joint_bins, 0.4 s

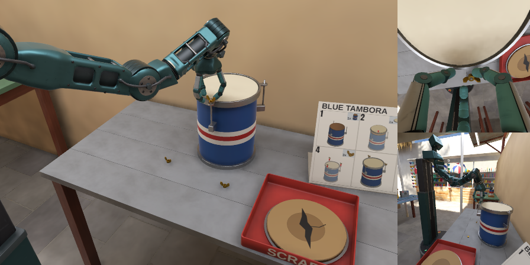R joints 34 57 56 39 -99 114, 597 -266 329, 0 0 -100, -73 -68 0, 39, tips 0 -28 153, 24 14 152, -24 14 152. Torso joints 714. Base. Camera -336 -580 831, 78 29 -55, 33 -94 -4

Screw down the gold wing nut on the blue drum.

135 151 75 126 146 104 66 128 128 128 128 128 128 128 128 128 128 128 128 128
